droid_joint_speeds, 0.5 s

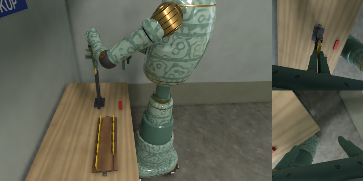R joints 7 -2 12 92 135 121 127, 374 -293 946, 0 0 -100, 0 -100 0, 110. L joints 49 10 -56 77 87 -124 27, 468 62 1076, 0 0 -100, -92 -39 0, 5. Torso joints 568. Base. Camera -42 914 1574, 20 -79 -58, -96 -28 5

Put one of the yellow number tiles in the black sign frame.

[0.00, 0.00, 0.00, 0.00, 0.00, 0.01, 0.00, 0.00, -0.14, -0.08, 0.01, -0.28, -0.38, 0.41, -0.38, 1.00, -0.001, 0.000, 0.000, 0.000]
